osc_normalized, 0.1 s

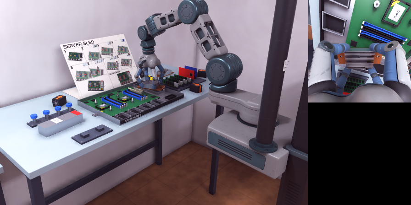R 651 42 77, 1 -9 -100, 94 -34 4, 77, tips 0 -48 157, 48 0 157, 0 48 157, -49 0 157. Base. Camera -467 972 584, 70 -60 -39, -65 -76 0

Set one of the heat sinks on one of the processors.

[0.037, 0.139, 0.000, 0.024, 0.002, -0.088, 0.22, 0.000, 0.000, 0.000, 0.000, 0.000, 0.000, 0.000, 0.000, 0.000, 0.000, 0.000, 0.000, 0.000, 0.000, 0.000]
